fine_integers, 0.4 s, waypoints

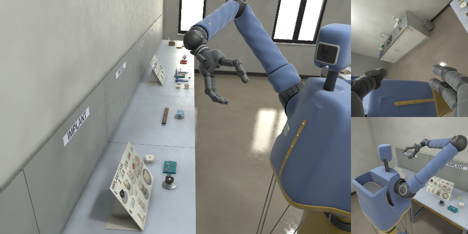R 445 111 793, -57 66 -50, 58 -11 -81, 86, tips 0 -57 177, 15 52 178, -15 52 178. Base. Camera 607 1045 1139, 3 -89 -45, -100 -6 4
44507,11067,79340,-17942,-10832,2070,8643,0,-5679,17672,1517,5215,17801,-1517,5215,17801,0,0,0

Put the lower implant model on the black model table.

49199,3297,72090,-22234,-6039,4384,6473,0,-4784,17623,1517,4562,17753,-1517,4562,17752,-1,11,2
